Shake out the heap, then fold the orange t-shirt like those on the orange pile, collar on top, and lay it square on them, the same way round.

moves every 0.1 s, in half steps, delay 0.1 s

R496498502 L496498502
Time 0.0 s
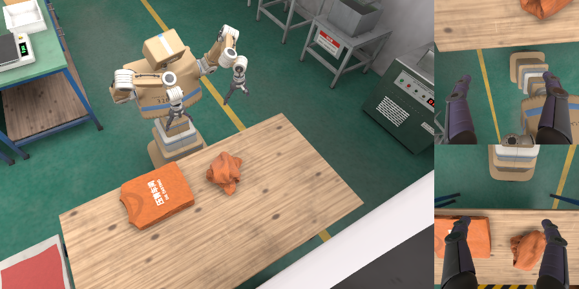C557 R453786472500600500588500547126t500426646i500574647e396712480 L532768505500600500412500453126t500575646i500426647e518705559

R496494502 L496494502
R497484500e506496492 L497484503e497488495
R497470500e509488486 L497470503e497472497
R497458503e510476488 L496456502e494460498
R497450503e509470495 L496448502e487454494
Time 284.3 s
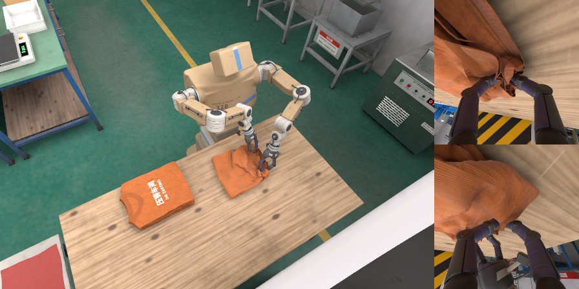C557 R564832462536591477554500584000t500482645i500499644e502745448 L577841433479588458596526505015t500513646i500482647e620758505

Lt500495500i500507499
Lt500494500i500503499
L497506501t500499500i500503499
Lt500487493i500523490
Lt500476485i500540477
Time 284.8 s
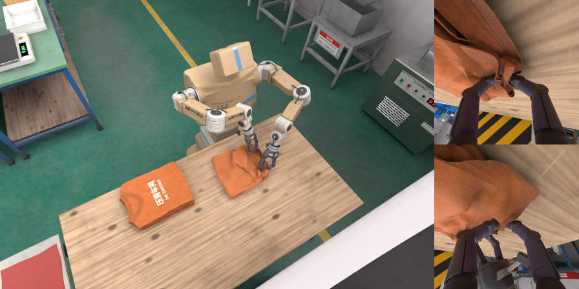C557 R564832462536591477554500584000t500482645i500499644e502745448 L577841433478588458596526505011t500510646i500482648e620759505

L496504502t500468478i500549465
Li500546467
Lt500471480
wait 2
L499498502502498497500
L499492502501498494500
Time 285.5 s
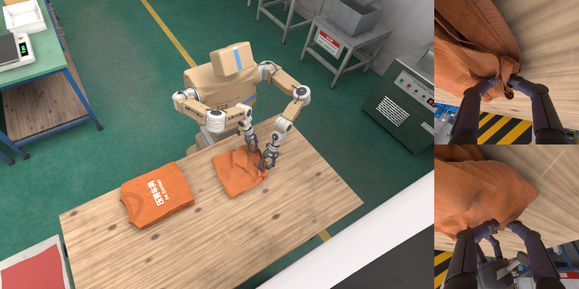C557 R564832462536591477554500584000t500482645i500499644e502745448 L576841433478588458596526505003t500506644i500486646e620759505

R497494501 L500484500501500491500
R497492501 L500476500500500488500
R497490501 L498470499501498487500
R495488501 L497468501502498485500
R495488501 L498466499501500487500
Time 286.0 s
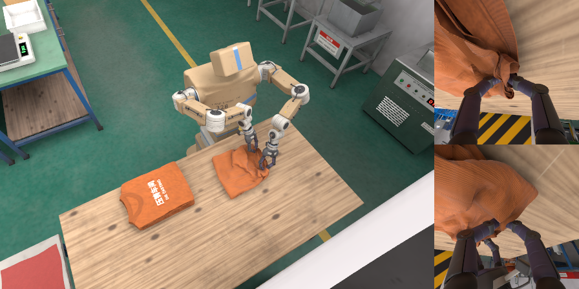C557 R563831462536591477554500584000t500482645i500499644e502744448 L577836432487590458598517507003t500507644i500487646e617754503

R496486500 L498468499501500491500
R496484500 L498470499501500494500i500545468
R493480500 L497468498500500496500
R490478501 L496468500500500496500
R490474501 L497470498500500496500
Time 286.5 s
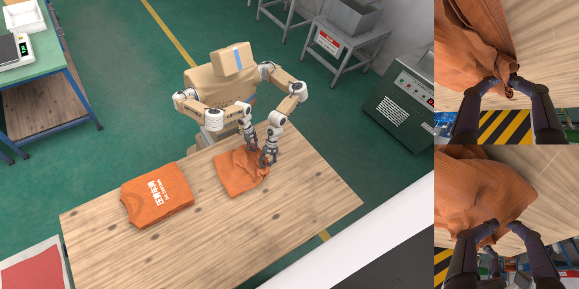C557 R562827462536591477554500584000t500482645i500499644e500742447 L577828432493591459599511507003t500507644i500487646e612748502

R491476499 L497474498
R493480500 L497478498
R495488501 L498486499499500497500
hold
R497496501
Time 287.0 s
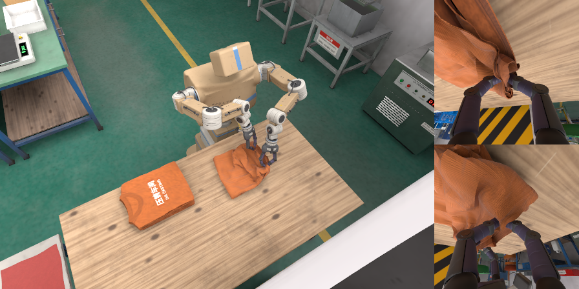C557 R561823462536591477553500584000t500482645i500499644e498739447 L576823431495591459599508507003t500507644i500487646e610745502

hold
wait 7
R499494502 L499494502
R499486502e500500496 L499486502e501498498
R499476502e500496493 L498474503e504494498
R499466502e500488493 L498464503e504486498
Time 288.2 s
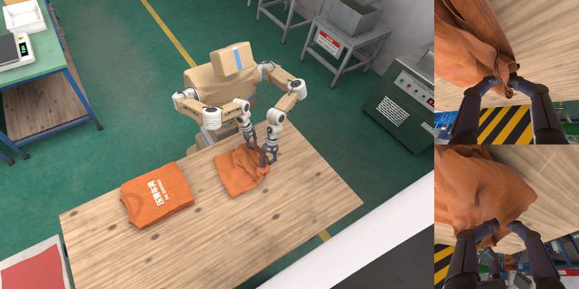C557 R561822461536591477554500584000t500482645i500499644e498738447 L576823431496591459599508507003t500507644i500487646e610744502

R499458502e499480495 L499458502e501478498
R499448502e498470496 L499446502e500470500
R498442503e497466498 L498442503e498468499
R498446503e497466498 L499444502e498466499
R498456503e499470497 L499456502e498470499
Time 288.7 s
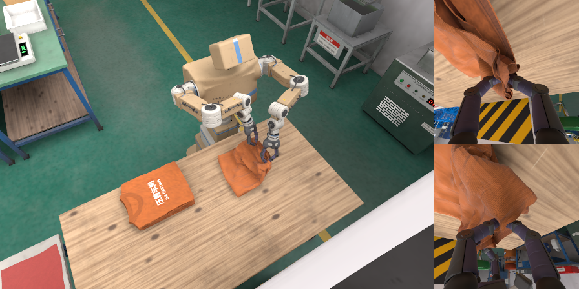C557 R561810461536590477554500584000t500482645i500499644e497731446 L576810431495591459599508507003t500507644i500487646e611737502

R499454502e499468497 L499456502e498468499
R499452502e498466499 L499452502e498466499
R499454502e498466499 L498454503e498466499
R497456501e499468497 L498458503e498468499
R497454501e499466497 L499454502e497466498
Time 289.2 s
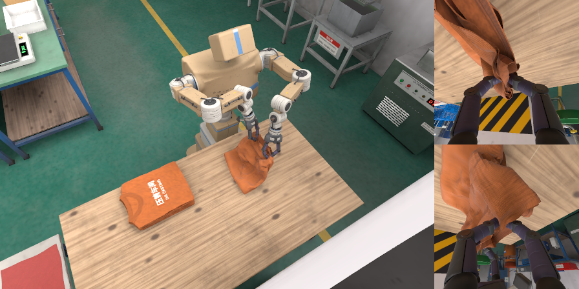C557 R561798462536591477554500584000t500482645i500499644e497722446 L576798431495591459599508507003t500507644i500487646e610728502

R498454503e501466498 L499452502e497464498
R498454503e500464500 L496452502e497464498
R498454503e500466500 L498454503e497466498
R499456502e498468499 L499456502e498466499
R499458502e499470497 L499460502e498468499
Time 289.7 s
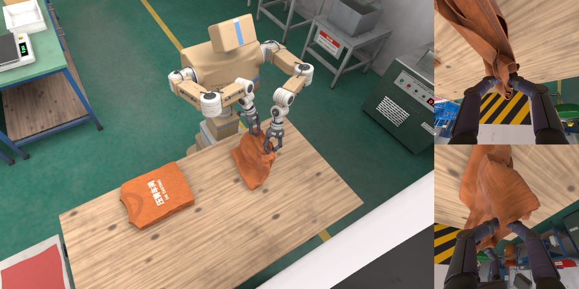C557 R561786462536591477554500584000t500482645i500499644e497712445 L576787431496591459599508507003t500507644i500487646e610718502

R498458503e499468497 L498460503e498470499
R496456502e499468497 L498456503e498468499
R497454501e499466497 L498452503e497466498
R499454502e501466498 L499452502e497466498
R499456502e501468498 L499458502e497468498
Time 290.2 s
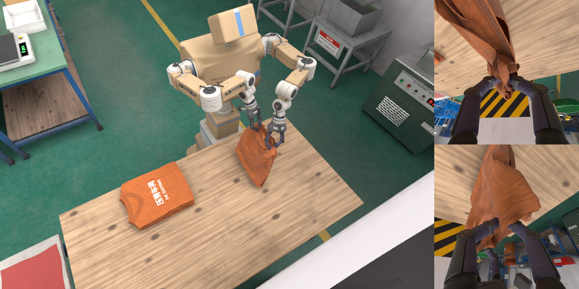C557 R561775461536591477554500584000t500482645i500499644e497703445 L577776431496591459599508507003t500507644i500487646e610709502

R498466503e501474498 L498466503e498474496
R498478503e501482498 L498476503e499486497
R496488502 Le496500495
R497492501
hold
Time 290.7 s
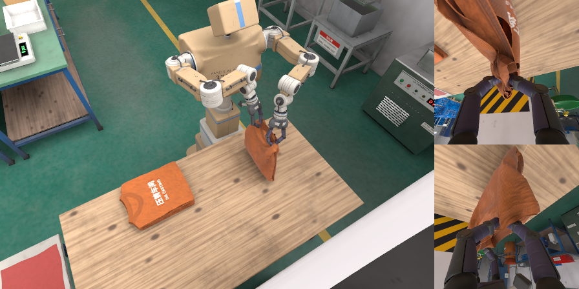C557 R561768462536591477554500584000t500482645i500499644e498696445 L577769431496591459599508507003t500507644i500487646e610703502

hold
hold
hold
hold
hold
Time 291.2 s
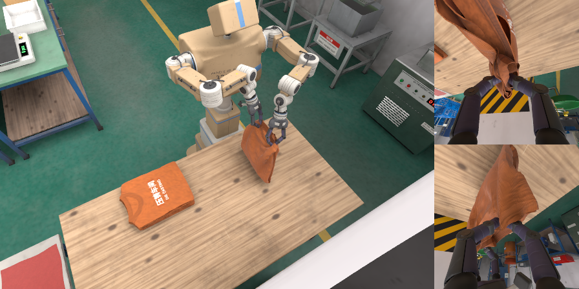C557 R561768461536591477554500584000t500482645i500499644e497696445 L576769431496591459599508507003t500507644i500487646e610704502

R500488504501500498500 L500486504
R500478507502502497500e493482500 L502476508501498498500e497478501
R503468511503502495500e489466503 L503466511e496464502
R503462514506502494500e485460502 L503458514502498497500e496456507
R505456515507502492500e482456503 L507454516502498497500e493452508
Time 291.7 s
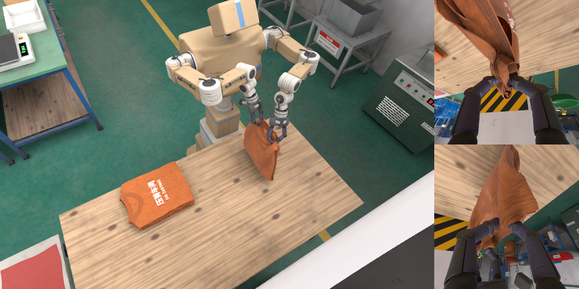C557 R561764462538590478554497584000t500482645i500499644e496692445 L577765432496591459599507508003t500507644i500487646e610700502

R503456514507504492500e481458505 L506454513502496497500e492454509
R503456514507504492500e480458507 L506454513502496497500e489454510
R505456515508502491500e478460506 L505454515502498497500e488454512
R506456513508502491500e478462506 L505454515502498497500e488454512
R505456512507502492500e481472505 L508454514502496497500e487456513
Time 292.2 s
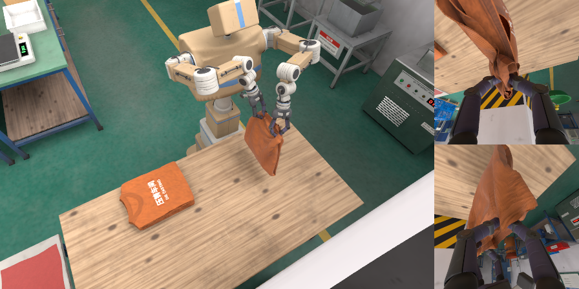C557 R563753466544588483556488582000t500482645i500499644e492680448 L579753435500592461599504510003t500507644i500487646e609687505

R503458514505502491500 L506456513502496497500e485458514
R503458514505502491500 L505458515502498497500e483460513
R503464511506502494500 L505464512502498497500e486468512
R502476508505502496500 L504474509e489478507
R501486505 L501484505
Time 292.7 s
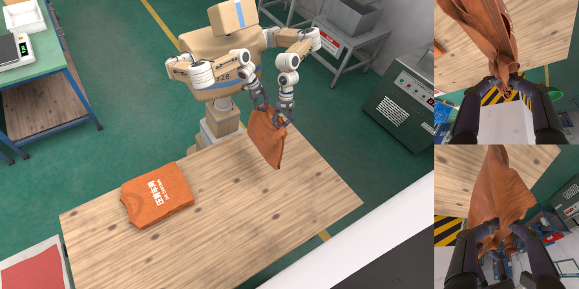C557 R565743469550586487557480580000t500482645i500499644e488674449 L581743438504593463599501513003t500507644i500487645e606675510

hold
hold
hold
hold
hold
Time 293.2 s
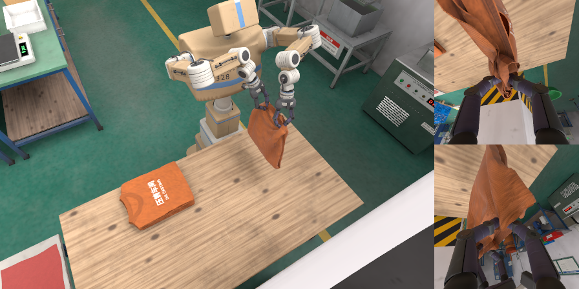C557 R565742469550585487557478579000t500482645i500499644e487674449 L582741438504593463599501513003t500507644i500487645e606674510

hold
hold
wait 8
B500498500
B499493500
B498486500
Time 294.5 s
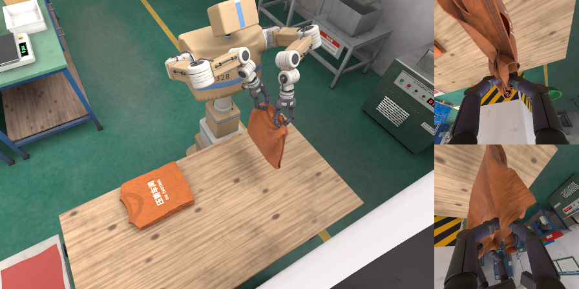C557 R565742469550585487557479579000t500482645i500499644e487674448 L582741438504593463599501513003t500507644i500487645e605674510

L492496502 B497479500
B497472500
B496465500
B495460500
B494454500
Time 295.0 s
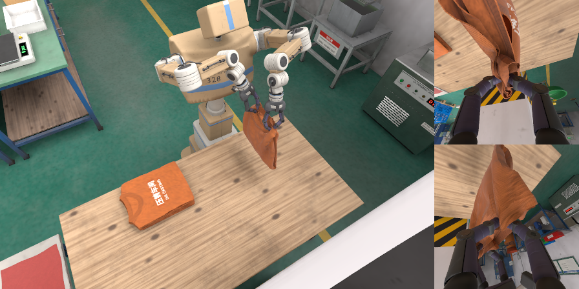C557 R551742464550585487557478579000t500482645i500499644e475674444 L568741433504593463599501513003t500507644i500487645e593674506

B494448500
B494445500
B493439500
B492437500
B492434500
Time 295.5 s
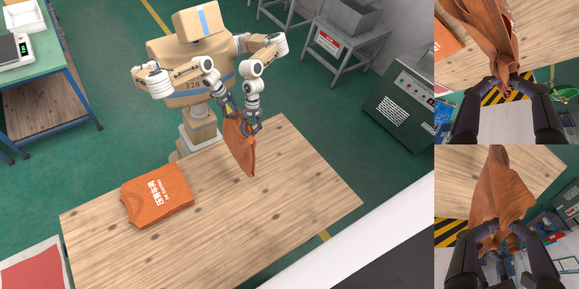C557 R524742453550585487557478579000t500482645i500499644e449674434 L540741422504593463599501513003t500507644i500487645e567674496

B492432500
B492432500
B491432500
B491433500
B492433500
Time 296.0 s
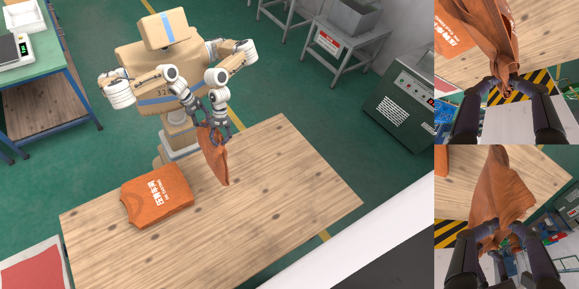C557 R489742440550585487557478579000t500482645i500499644e415674421 L506741409504593463599501513003t500507644i500487645e533674483

B493436500
B493439500
B493443500
B493448500
B494451500
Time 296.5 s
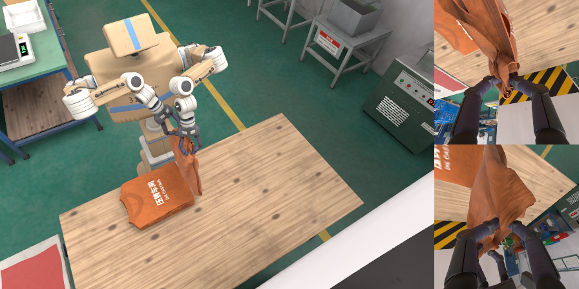C557 R458742428550585487557478579000t500482645i500499644e383674409 L474741397505593463599501513003t500507644i500487645e501674471

B495458500
B495462500
B496469500
B497476500
B498484500
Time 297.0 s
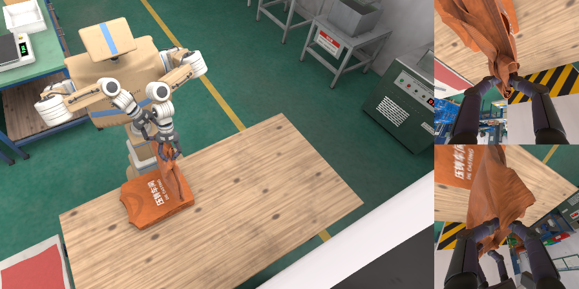C557 R438741421551585487557478579000t500482645i500499644e362674401 L455741390505593463599500513003t500507644i500487645e480674463

B499490501
hold
hold
hold
hold
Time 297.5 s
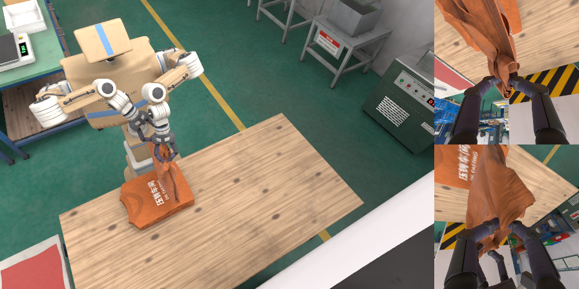C557 R436742420550585487557478580000t500482645i500499644e358674399 L452741389504593463599501514003t500507644i500487645e476674461

hold
hold
hold
hold
hold
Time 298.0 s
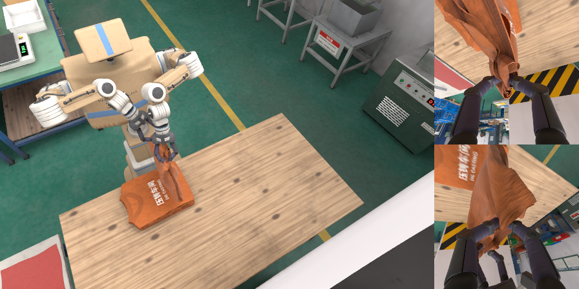C557 R436742420550585487557478580000t500482645i500499644e358674399 L452741389505593463599501514003t500507644i500487645e476674461

hold
hold
hold
hold
hold
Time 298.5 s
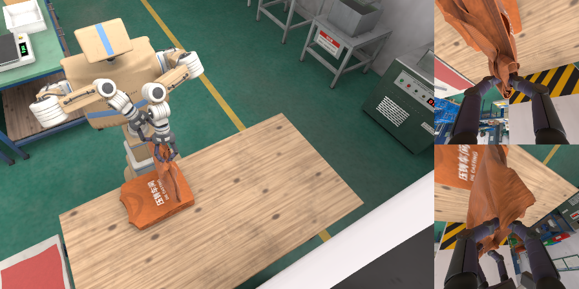C557 R436742420550585487557478580000t500482645i500499644e358674399 L452741389504593463599501514003t500507644i500487645e476674461

hold
hold
R501500503501500498500 L501500505
R504502505502500497500 L506502506501500498500e499498502
R508506507503500495500 L509506508502500497500e498494503
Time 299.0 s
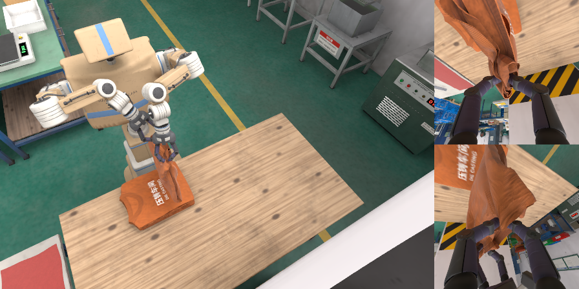C557 R436742420551585488556478579000t500482645i500499644e358674399 L453742390505593463599501514003t500507644i500487645e476674461

R510508511503500495500 L511506509502500497500e500494504
R512508512502500492500 L514508511500500496500
R513508510502500492500 L514508511500500496500
R511508509504500493500 L514508511502500497500
R511508509504500493500 L513508513503500495500
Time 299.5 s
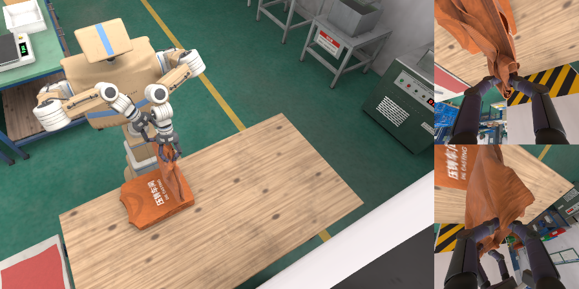C557 R440745422556582490555472579000t500482645i500499644e359677398 L457744391508593464599497513003t500507644i500487645e477673463

R511508509502500492500 L512508512
R511508509502500492500 L513508510502500497500
R512510512505500491500 L514510511502500497500
R513510510505500491500 L514510511503500495500e499498502
R511508509502500492500 L513508510e496494502
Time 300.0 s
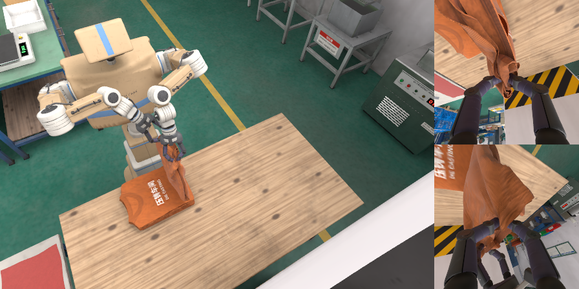C557 R444748424561579493553465577000t500482645i500499644e361682396 L461748394511594466599493513003t500507644i500487645e479674463

R511508509502500492500 L513506510500500496500e499494502
R511508509504502493500 L512508512500500496500
R511508509504502493500 L513508510503500495500
R511508509504500493500 L514510511
R511510509504500493500 L513508510502500497500
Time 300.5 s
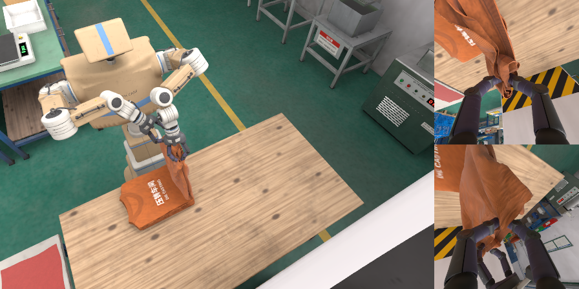C557 R448751426566575495551460576000t500482644i500499644e362686395 L465750396515594468599489513003t500507644i500487645e480672464

R509506508501500494500 L509506508500500496500
R505504508500500496500 L507502509
L503500507501500498500
R498498503501500498500
hold
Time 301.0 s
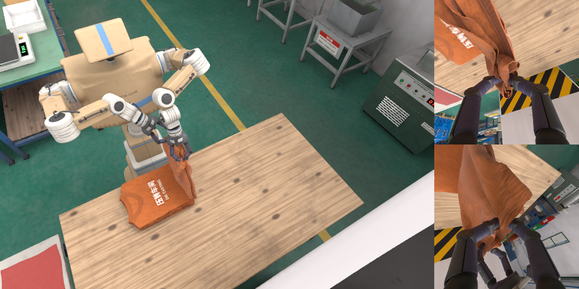C557 R450752427569572496550457575000t500482644i500499644e363690394 L468752397517594469598487513003t500507644i500487645e481673465

hold
L496496502
hold
R496496502 L495496504
hold
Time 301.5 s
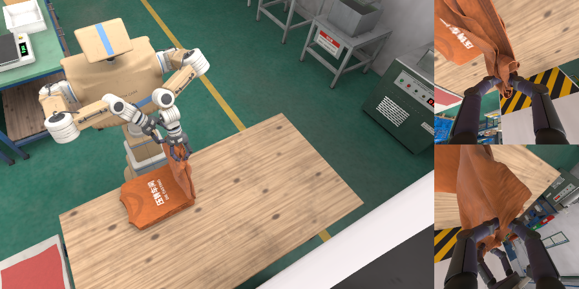C557 R450752427569572496549456575000t500482644i500499644e363690394 L467752397517594469598487513003t500507644i500487645e481673464

L496496502
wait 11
R493502500 L494502499
R488510497501500498500 L489508496499500502500
R482516491502500497500 L482516491498500503500
R475518487502500497500 L477520488497500505500
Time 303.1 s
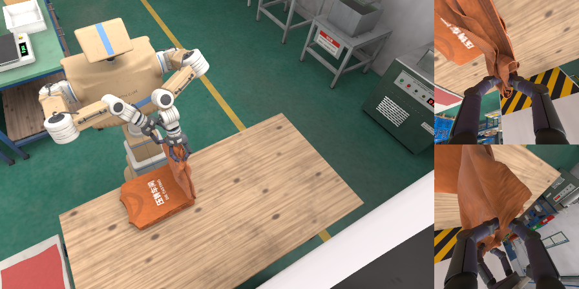C557 R449753427570572496549456575000t500482644i500499644e362691393 L466753397516594469598487513003t500507644i500487645e481674464

R470516487503500495500 L473516486497500505500
R469516486503500495500 L470514487497500505500
R469514486503498495500 L470512487495500504500
R470512487503498495500 L470512487495502504500
R469514486503500495500 L470514487497502505500
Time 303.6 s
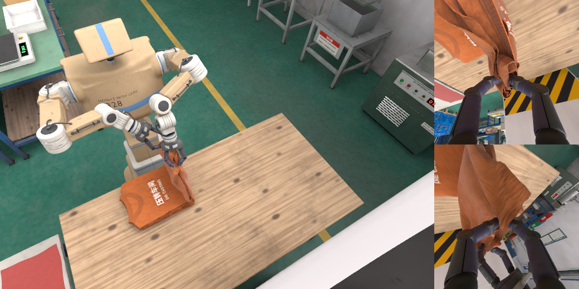C557 R442758423573569498547452574000t500482644i500499644e354698387 L460758393512593466599492513003t500507644i500487645e479678460

R472516485503500495500e456526481 L473514486497500505500
R470516487503500495500 L472514488496500507500
R472516488503500495500 L472516488496500507500
R472518488503500495500 L474516489497500505500
R473520486501500494500 L475518487497500505500
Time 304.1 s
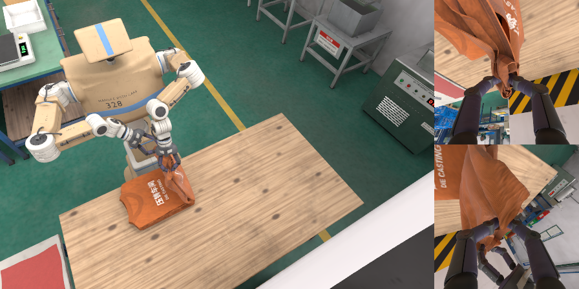C557 R434763419576565501544448573000t500482644i500499644e342705382 L452763388507593464599498513003t500507644i500487645e476682457

R475520487501500494500 L475518487496500507500
R475518487504500493500 L476520490496500507500
R475518487504500493500 L476520490497500505500
R474520489503500495500 L477520488497500505500
R476522490503500495500 L477518488496500507500e487516490
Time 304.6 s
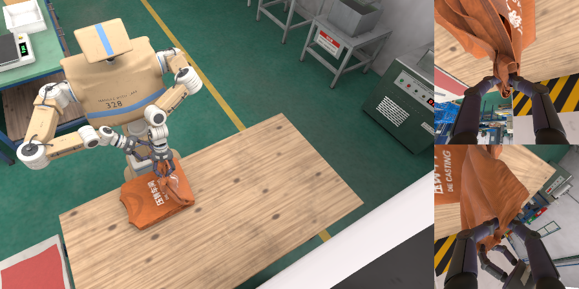C557 R428769414579561502541443571000t500482644i500499644e328716380 L445769384502592462599503513003t500507644i500487646e474687453

R477522488504500493500 L477520491496500507500
R477522488502500492500 L477520491496500507500
R477522488501500494500 L478520489496500507500
R478522489503500495500 L478520489494500506500
R478522489504500493500 L480522490496500507500
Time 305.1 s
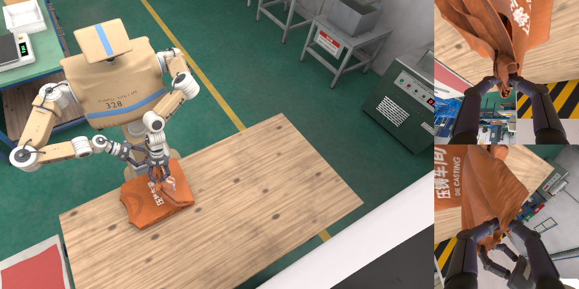C557 R421775411583556504538439570000t500482644i500499644e314726382 L439775380497591459599509513003t500507644i500487646e471692451

R477522488504500493500 L480522490496500507500
R477522488502500492500 L480520490496500507500
R478522489502500492500 L477522491496500507500
R478522489504500493500 L478522489496500507500
R478522489504500493500 L480522490496500507500
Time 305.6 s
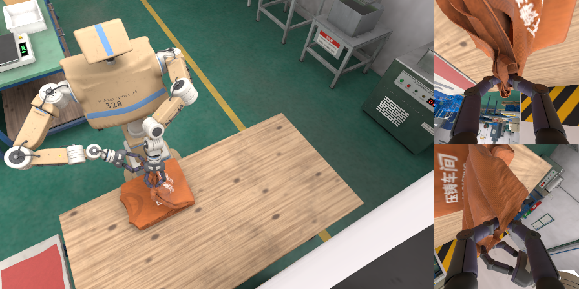C557 R415782407586551505534435568000t500482644i500499644e302733386 L433782377492589456598515513003t500507644i500487646e469699449

R480522490501500494500 L482520491496500507500
R484520492501500494500 L484518492496500507500
R487514495e490500506 L489512496
L496504500496500502500
R499498502
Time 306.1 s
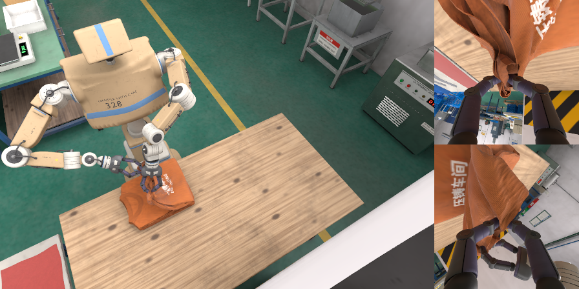C557 R410788404588546507531431566000t500482644i500499644e296736390 L428787374487588454597521512003t500506644i500487646e467704448

hold
hold
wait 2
R502498504 L502498504
R504498505 L504498505
hold
